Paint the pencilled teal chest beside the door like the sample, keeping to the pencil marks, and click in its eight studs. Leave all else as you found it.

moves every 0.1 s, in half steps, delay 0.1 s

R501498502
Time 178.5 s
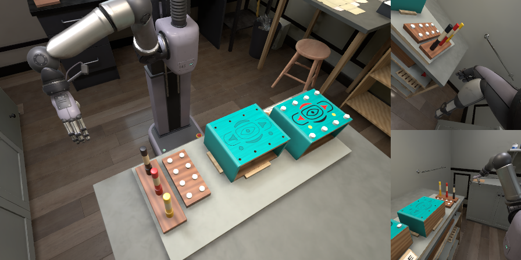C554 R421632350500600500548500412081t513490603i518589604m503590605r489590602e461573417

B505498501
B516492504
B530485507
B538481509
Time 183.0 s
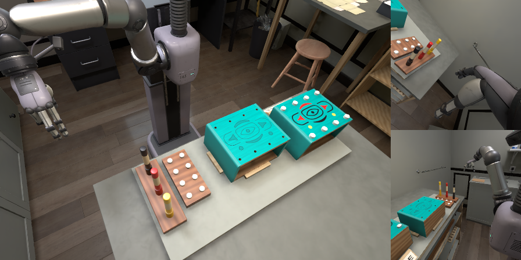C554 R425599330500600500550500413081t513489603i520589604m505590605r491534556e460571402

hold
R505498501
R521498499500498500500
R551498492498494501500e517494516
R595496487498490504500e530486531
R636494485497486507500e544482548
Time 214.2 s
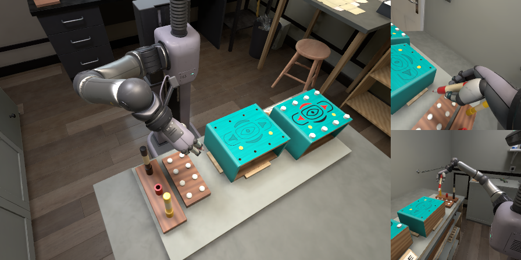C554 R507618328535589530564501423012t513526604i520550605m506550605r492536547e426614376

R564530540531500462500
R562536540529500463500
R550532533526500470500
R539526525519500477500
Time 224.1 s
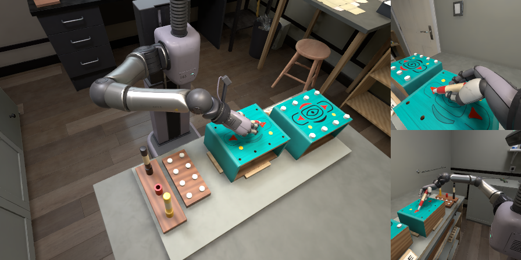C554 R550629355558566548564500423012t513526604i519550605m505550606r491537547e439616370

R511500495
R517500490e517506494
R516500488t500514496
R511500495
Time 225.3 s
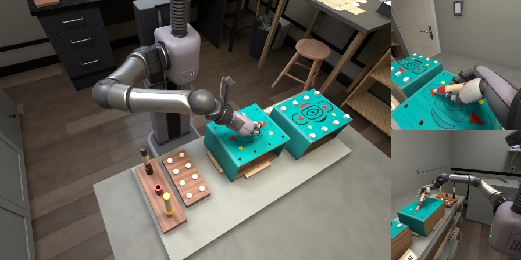C554 R552629354558566548564500423012t513525604i519550605m505549606r491537547e441616369

R494490506
R478486511
R457484517
R443490521
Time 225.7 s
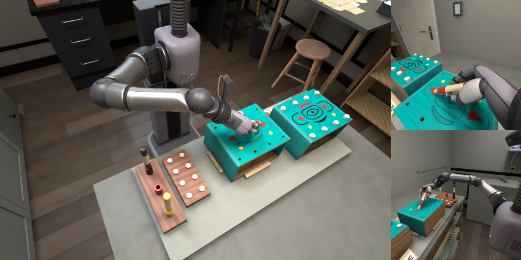C554 R550628355557566548564500423012t512525604i519550605m505549606r491537547e439616370

R443496521
R460500515
hold
hold
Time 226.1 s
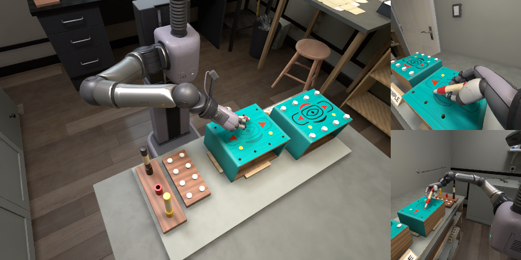C554 R541627358558566548564500423012t512525604i519550605m505549606r491537547e431617373

hold
hold
R501504502
R500508500
R500510500
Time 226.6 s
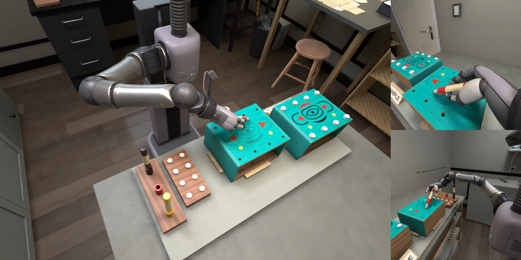C554 R541628358557566548564500423012t512525604i519550605m505549606r491537547e430617373

R499508498
R497504499
R494502501
R489500502
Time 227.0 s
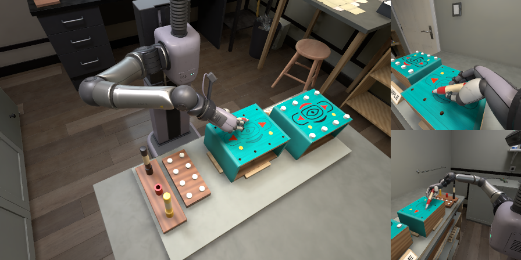C554 R541629358558566548564500423012t512525604i519550605m505549606r491537547e429618373

R486500504
R482500502
R482500502
R478500499i499490496m500494497
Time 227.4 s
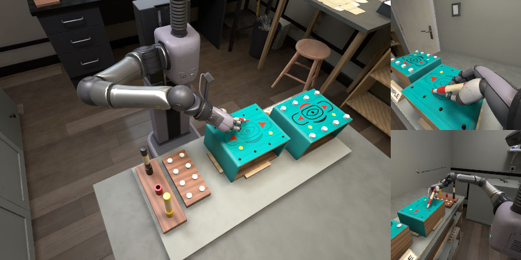C554 R538629358558566548564500423012t512525604i519550605m505549606r491537547e427618374

R477500497
R478498495
R479498492
R482498490
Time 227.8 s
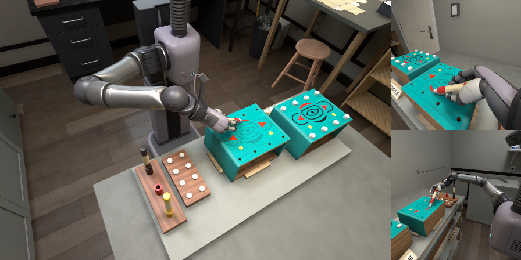C554 R534629357558566548564500423011t512525604i520549605m506549606r491537547e424619375

R483498487
R484500486t502515495e494510501
R483500484e494510501
R485500483e494510501
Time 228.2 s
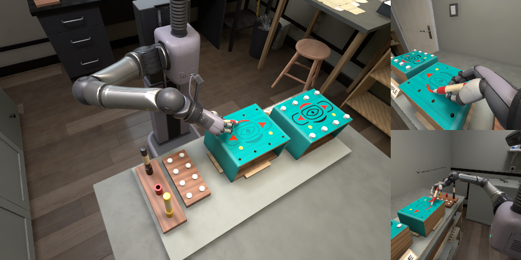C554 R531629354558566548564500423011t512525604i520549605m506549606r491537547e422620376

R487498482
R490498483
R493498485
R499500494
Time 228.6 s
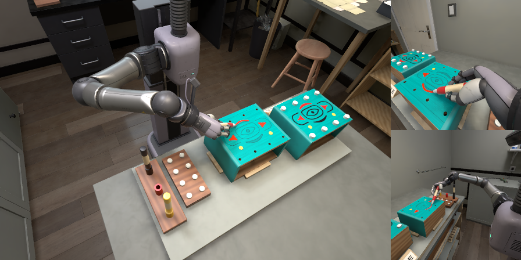C554 R529629351558566548564500423011t512525604i520549605m506549605r491537547e422621376

R503500501
R507500507
R510498513t503515495
R513498513
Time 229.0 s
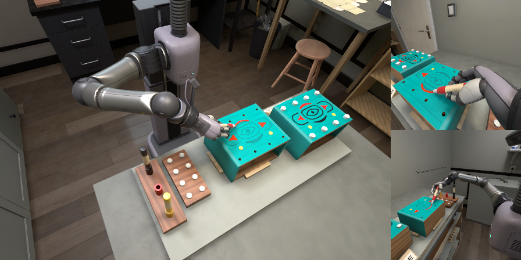C554 R529629351558566548564500423011t512525604i520549605m506549605r491537547e422621376

R515498517
R518500517
R519500516
R519500516
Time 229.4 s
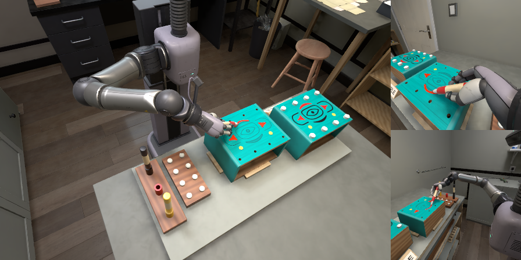C554 R531629353557566548564500423011t513525604i520549605m506549605r491537547e423621376

R521498515
R521498515
R523498514
R523500511
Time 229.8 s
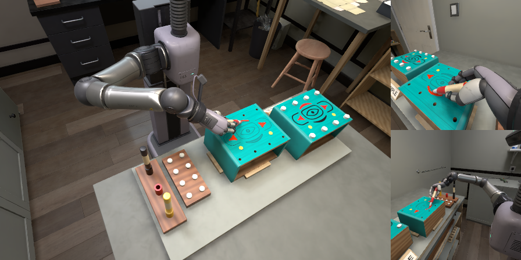C554 R534629355557566548564500423011t513525604i520549605m506549605r491537547e424620375

R523500511
R522500510
R524498509
R523498507
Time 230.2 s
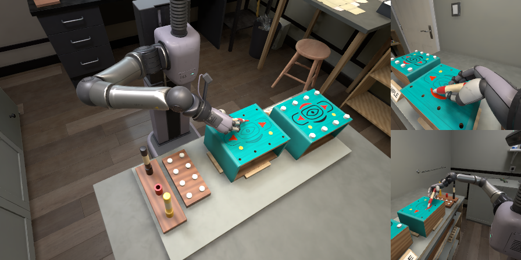C554 R538629357557566548564500423011t513525604i520549605m506549605r491537547e427618374

R520498506
R502498503
R482498502
R473498498
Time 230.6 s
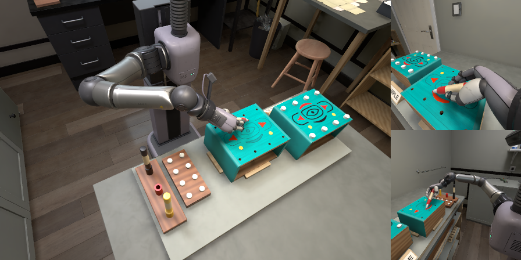C554 R540629357557566548564500423011t513525604i520549605m506549605r491537547e429618373

R472498496
R475500494e481512507
R476500491e483514506
R475500490
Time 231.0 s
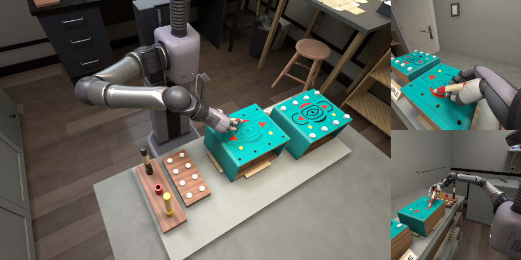C554 R535629356558566548564500423011t513525604i520549605m506549605r491537547e425619375

R474498485
R479498485
R484498486
R490494492
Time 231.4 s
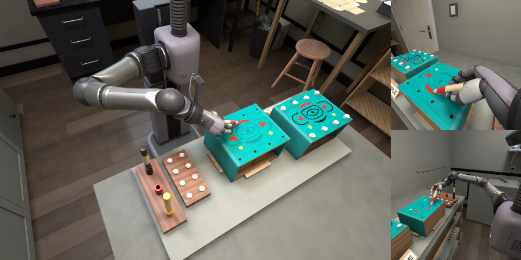C554 R532629354558566548564500423011t513525604i520549605m506549605r491537547e423620376

R497490499
R501484502
R504484502
R504486502
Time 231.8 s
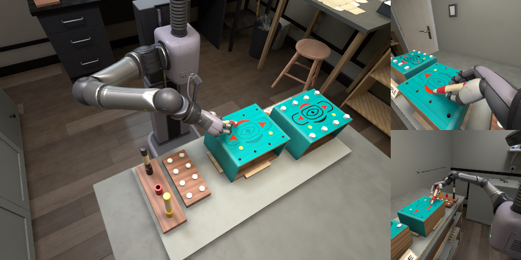C554 R530628353557566548564500423011t513525604i520549605m506549605r491537547e422620376

hold
hold
hold
hold
R484486489
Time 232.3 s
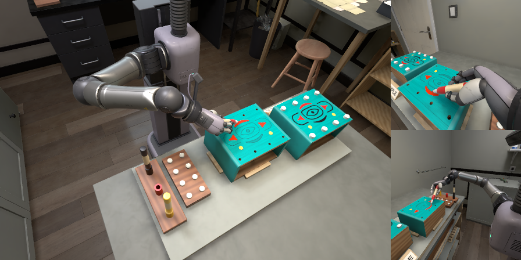C554 R531626353557566548564500423011t513525604i520549605m506549605r491537547e423620376

R467474473498500501500
R446460453494500509500
R435454444485500518500
R435458444478500525500
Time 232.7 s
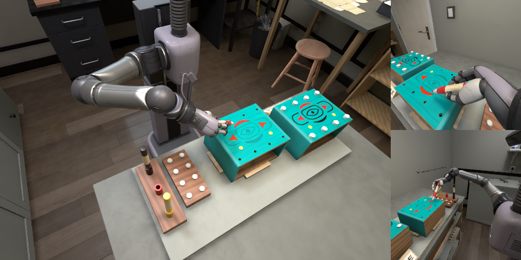C554 R525623348556568547564500423011t513525604i520549605m506549605r491537547e422619376

R441466449473500533500e508476502
R447474455470500535500e513478499
R449478459471500537500
R448484457471500537500
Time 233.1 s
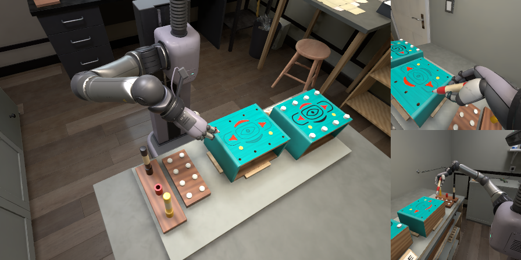C554 R514618339543583536564500423011t513525604i520549605m506549605r491537547e423616377

R447490455469500538500
R443496453469500538500
R438504449468500536500
R428514443469500538500
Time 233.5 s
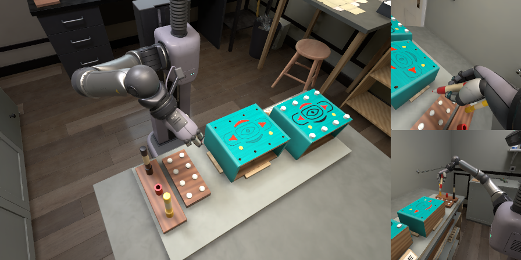C554 R505617331524595521564501423011t513525604i520549605m506549605r491537547e425612377

R420524439471500537500
R414532436471500537500e483510506
R416538436471500537500e482518504
R426546444475500532500t503515496
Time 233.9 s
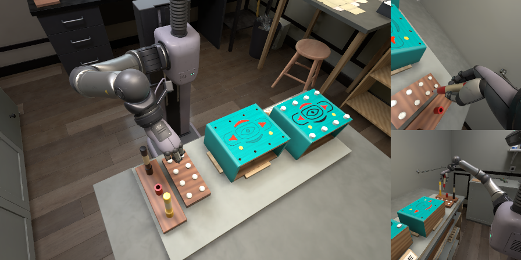C554 R491621320504600504564501423011t513525604i520549605m506549605r491537547e423611378

R443552457480500524500
R464554473488500515500
R481548488494500509500
R492534495
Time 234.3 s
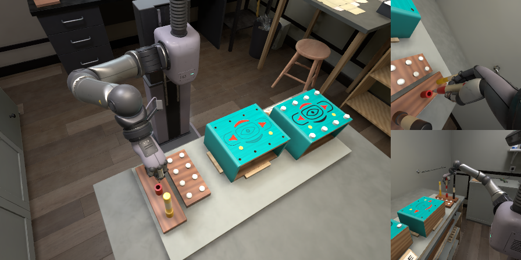C554 R481630312491599494564501423012t513525605i520549605m506549605r491537547e420615379

hold
R501506502
hold
hold
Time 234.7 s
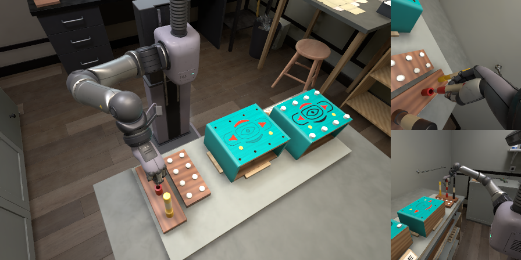C554 R480633312490599493564502423012t513525605i520549605m506549605r491537547e419616379

hold
R501506502501500502500
R503514501
R504524502
R504530502501500502500
R502534503
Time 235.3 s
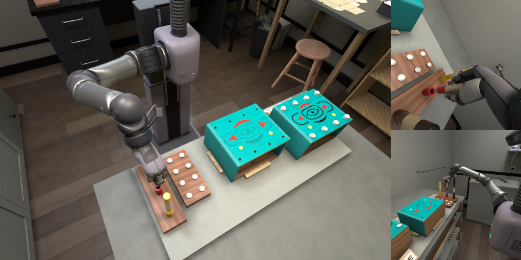C554 R480635312489599494564502423012t513525605i520549605m506549605r491537547e418617379

R501534502
R501534502
R501530502
R501520502
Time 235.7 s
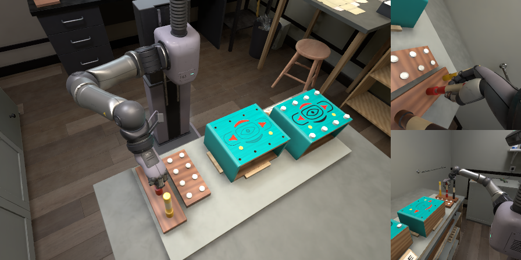C554 R480641312488599494564503423012t513525605i520549605m506549605r491537547e417618380

R501510502t502512497i498493497m499496498
Rt501504499i499497499m500499499
Rt500499500i500501500m500501500
Rt500498500i500502500m500502500
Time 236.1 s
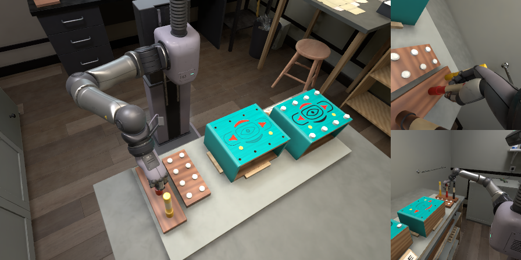C554 R480644312488599494564503423012t513525605i520550605m505549605r491537547e417619380

R501500502t500497500i500503500m500503500
Rt500496500i500504500m500504500
Rt500493500i500510500m500512500r500498503
Rt500495500m500510500r500498505
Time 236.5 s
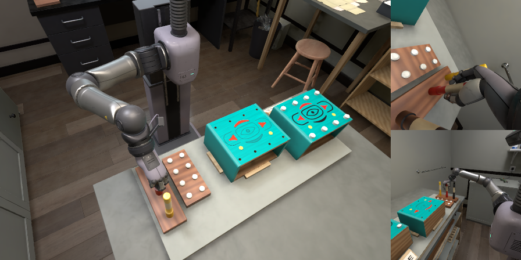C554 R480644312488599494564503423019t513521605i520553605m506552605r491537547e417619380

Rm500506500r500498506
Rr500499505
R501494502
R501480502r500500502
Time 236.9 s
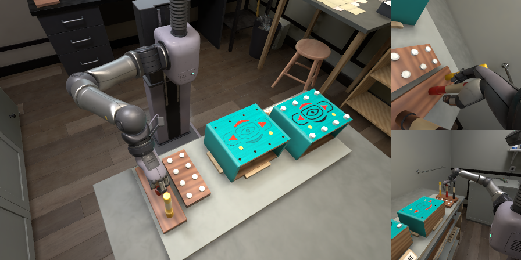C554 R480644312488599494564503423033t513517605i520561605m506562605r492534553e417619380

R501460502t500501500
R499430503
R499404503
R499392505e526466493
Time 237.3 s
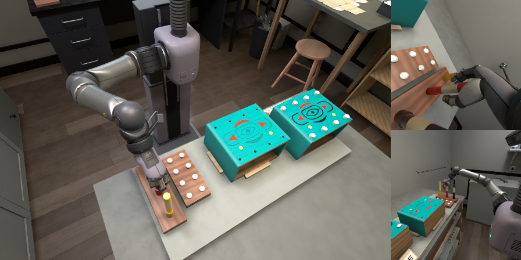C554 R480639312489599494564503423032t513517605i520562605m506562605r492534555e418618380

R498396508e526468493
R490424522
R479454539
R464482564
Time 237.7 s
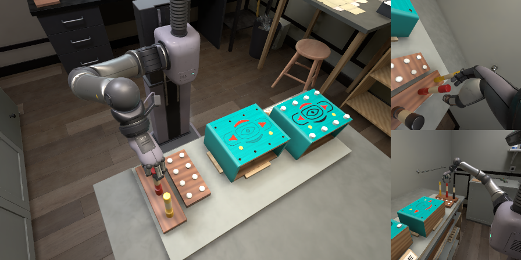C554 R480623313489599494564503423032t513517605i520562605m506562605r492534555e421612379

R454498582
R455504579
R464506564
R480504540
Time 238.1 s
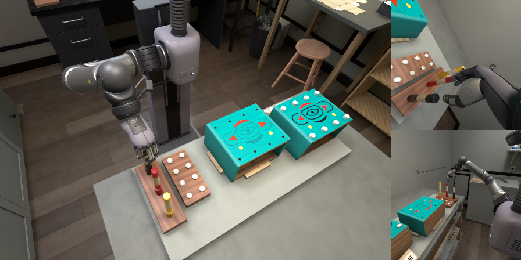C554 R473621324489599494564502423032t513517605i520562605m506562605r492534555e413615384

hold
R498500508
hold
hold
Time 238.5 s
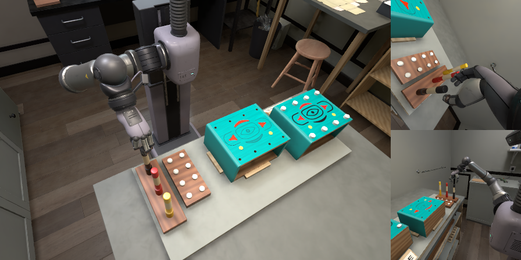C554 R470622329489599494564503423032t513517605i520562605m506562605r492534555e410617386

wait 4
R503500501
hold
hold
R504516500
R504538500
R503564498
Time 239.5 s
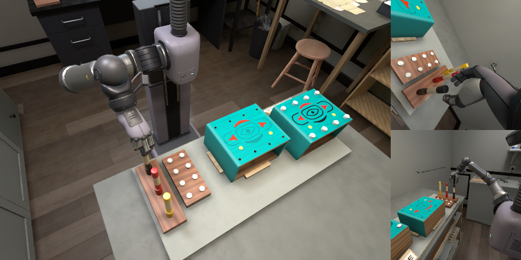C554 R470622329488599494564503423032t513517605i520562605m506562605r492534555e410617386

R502580499
R501588502
R501584502
R502566503
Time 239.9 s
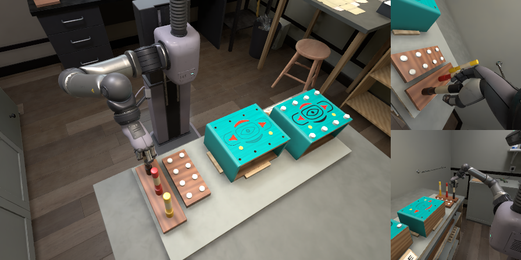C554 R471636328488599494564503423032t513517605i520562605m506562605r492534555e407622388

R501544502
R502524503
R501510502
hold
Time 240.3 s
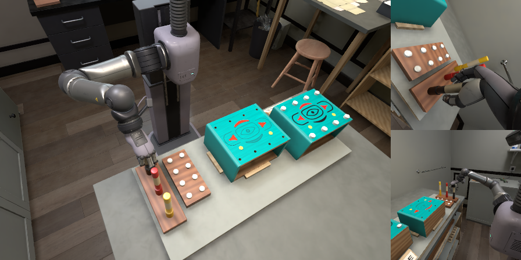C554 R471643328488599494564503423032t513517605i520562605m506562605r492534555e404625390

Rt500505500i500496500m500496500
Rt500506500i500495500m500495500
Rm500495500
Rt499505500i500495500m500495500
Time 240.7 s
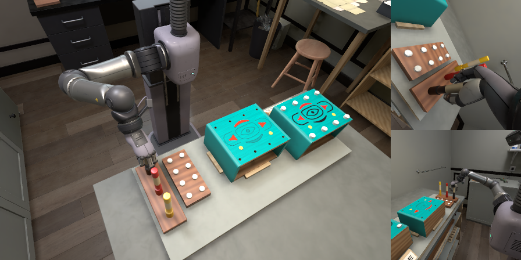C554 R471644328488599494564503423024t513522605i520558605m506558605r492534555e404625390

Rt499505500i500495500m500495500
Rt500505500i500495500m500495500
Ri500495500m500495500
Rt500500499i499500500m500494500
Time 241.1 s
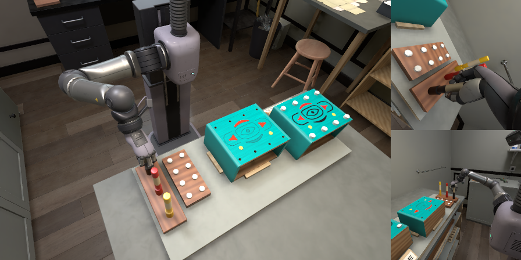C554 R471644328488599494564503423015t512525605i520553605m506553605r492534555e404625390

Rt500505498i499498499m500498499
Rt501512497i499496499m499497498r500500499
Rt501515496i499495498m499497497r500500497
hold
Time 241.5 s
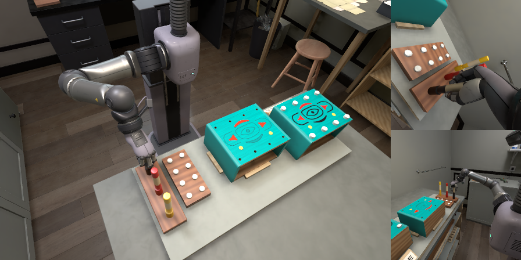C554 R471644328488599494564503423013t513527605i520552605m505551605r492534555e404625390

R503496501i499494498m500495498
R503480501r500500498
R503460501r500500498
R503436501r500500498
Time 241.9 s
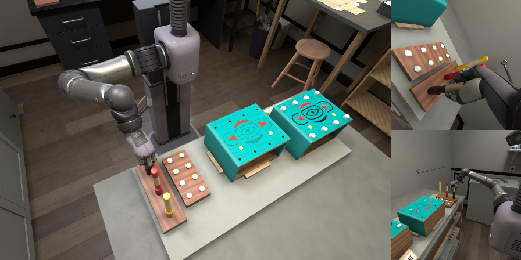C554 R471642328488599494564503423012t512527605i520552605m505551605r492534552e404625390

R507422503502500499500t502513496r500500498
R521422508506500491500r500500498
R539430514513500483500t501514495i499493498m500494497r500501498
R558440518519500474500r500501498e530476477
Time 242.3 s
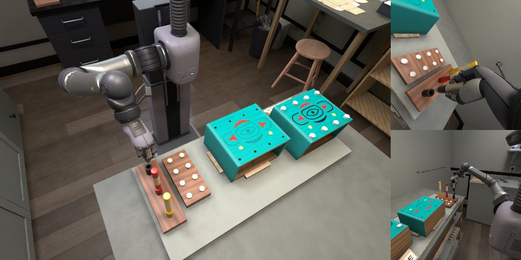C554 R472631329491600496564503423012t512527605i520552605m505551605r492534549e407621388

R572446522525500468500
R580452524527500464500r500501499
R581456525528500462500t502515496r500501499
R582462527528502462500t502515495
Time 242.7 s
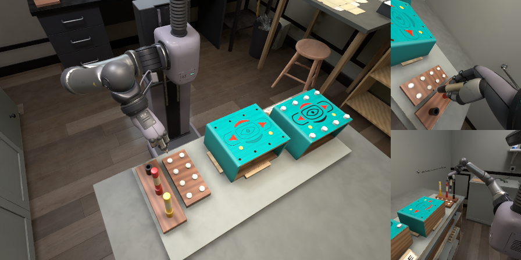C554 R482623332506600508564502423012t512527604i520552605m505551605r492535548e412617384

R584470526530502461500i498492498
R587482527531502462500m500493497
R589494527531500462500t502516494
R592510528531500462500
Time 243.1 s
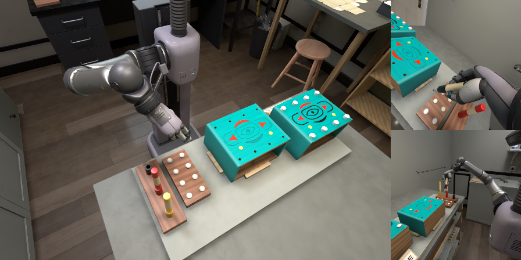C554 R497618336527593524564501423012t512527604i520552605m505551605r492536547e417614381

R595522529529500463500
R596534530531500462500e514524484
R593538530529500463500e516532481
R581536525525500468500e514528484
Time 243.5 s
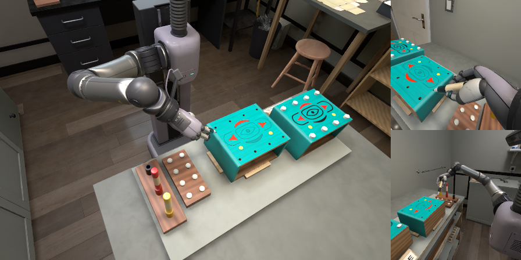C554 R514621342547578541564501423012t513527604i520552606m506551605r492536547e419616379

R562528521519502477500
R539516514512502485500
hold
R508502505
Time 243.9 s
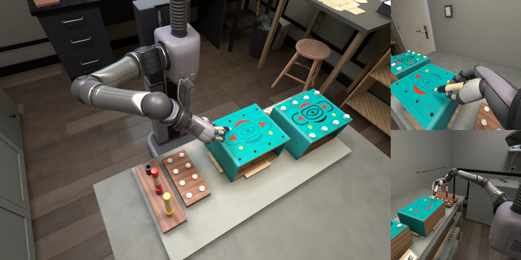C554 R524625345557567548564501423012t513527604i520552606m506551605r492536547e422620377

hold
hold
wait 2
R499512505
R497522507
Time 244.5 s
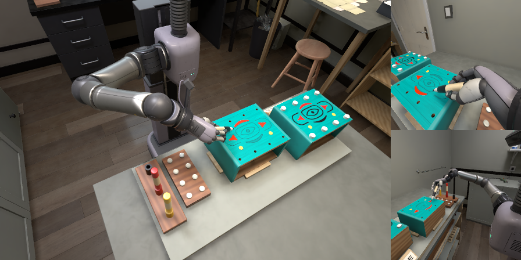C554 R525625345558566548564501423012t513527604i520552606m506551605r492536547e422620376

R499524505
R499518503
R501512502
R498508501t501515495i499491497
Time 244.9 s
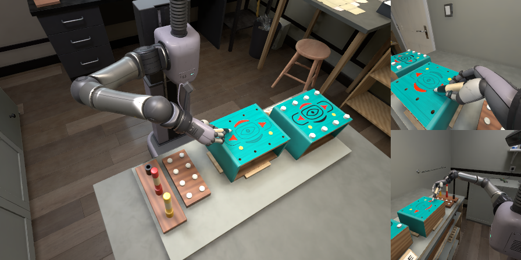C554 R524629346558566548564501423012t513527604i520552606m506551605r492536547e421621377

R493504497
R490502495
R486500492
R482498490
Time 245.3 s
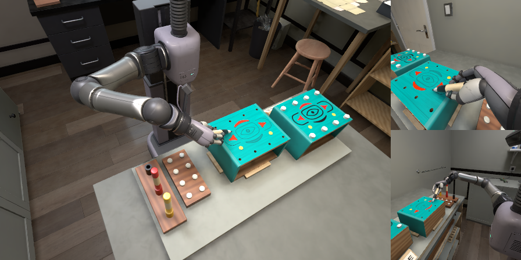C554 R524630345558566548564500423012t512527604i520552605m506551605r492536547e420621377

R479498489
R478498487
R481500488
R484500489
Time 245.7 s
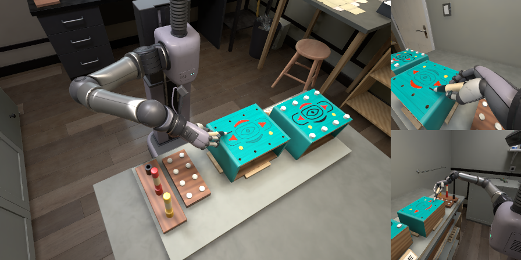C554 R520630343558566548564501423012t512527604i520552605m506551605r492536547e418622378

R487500487
R491498485
R493498481
R498498478
